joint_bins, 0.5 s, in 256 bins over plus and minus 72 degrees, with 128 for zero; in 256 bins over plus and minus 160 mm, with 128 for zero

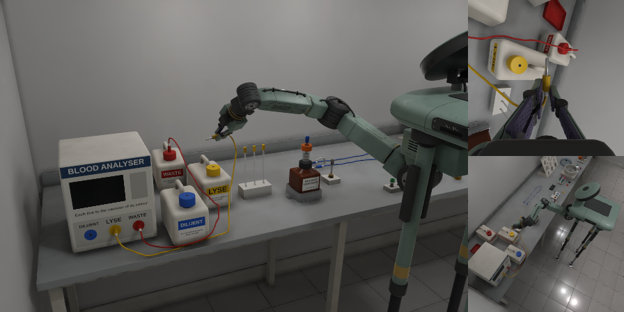R joints -22 115 -82 74 66 -99 -17, 651 537 1097, 70 14 -70, 65 26 71, 12. Torso joints 597. Base. Camera -679 1014 1565, 86 -35 -37, -37 -93 0

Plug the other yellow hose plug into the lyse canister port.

118 131 110 130 112 124 86 0 127 128 128 128
